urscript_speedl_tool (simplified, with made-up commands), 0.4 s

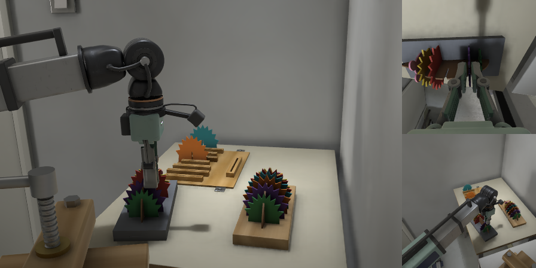R -106 309 756, 0 100 1, -3 1 -100, 8. Base. Camera 401, -1 28 96, 100 3 0

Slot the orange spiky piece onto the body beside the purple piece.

speedl(in_tool([0.007, -0.030, -0.067, 0.00, 0.00, 0.02]), a=5)
rq_move(231)
set_base([0.000, 0.000, 0.000])
